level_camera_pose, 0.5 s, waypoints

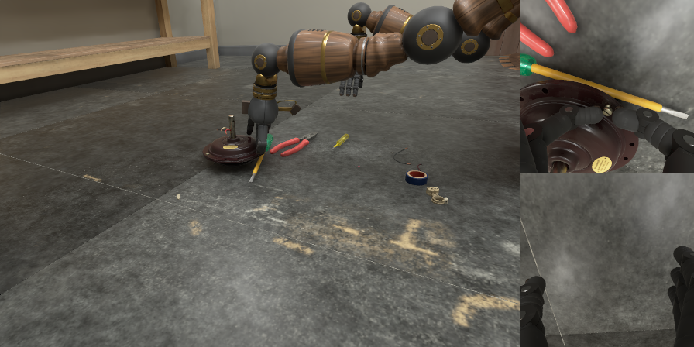R 324 253 1215, 0 100 0, -50 0 -86, 126, tips 0 -75 145, 23 74 147, 0 74 147, -23 74 147. L -21 327 841, -14 99 8, 7 9 -99, 8, tips 0 14 129, 23 -99 132, 0 -12 131, -23 -100 132. Camera 374, -2 43 90, 100 6 0
R581563554500600500450500414126t500500500i500500500m500500500r500500500 L495582460486599508507509401008t500500500i500500500m500500500r500500500

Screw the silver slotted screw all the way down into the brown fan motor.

L495582461486599508478505403000t500496500i500497497m500506500r500497497
